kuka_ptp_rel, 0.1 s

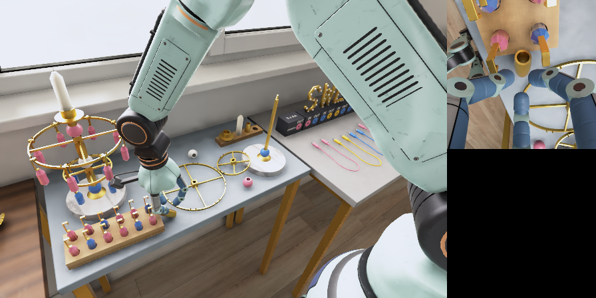R joints -31 38 106 -16 35 87, 391 224 58, -2 -12 -99, 74 -67 6, 20, tips 0 -17 147, 15 9 147, -17 10 147. Torso joints 270. Base. Camera -16 363 574, 63 -46 -62, -54 -84 7

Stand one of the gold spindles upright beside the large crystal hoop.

GRIP(21.0)
SET_thumb({thumb_x 0.0, thumb_y -1.1, thumb_z -0.9})
SET_index({index_x 1.6, index_y 0.2, index_z -0.6})
SET_middle({middle_x -1.9, middle_y 1.0, middle_z -0.7})
